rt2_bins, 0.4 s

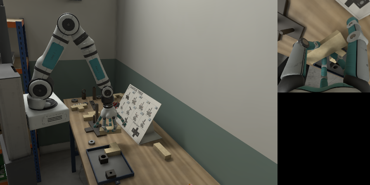R 406 -128 114, 9 -3 -100, -51 -86 -2, 42, tips 0 -29 146, 92 -30 144, 17 24 145, -16 25 146, -97 -31 142. Base. Camera -177 -1129 797, 58 73 -35, 80 -60 7

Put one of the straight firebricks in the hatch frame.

0 84 94 157 135 134 33 210 128 128 128 127 129 129 128 128 128 127 127 128 128 128 128 128 128 128
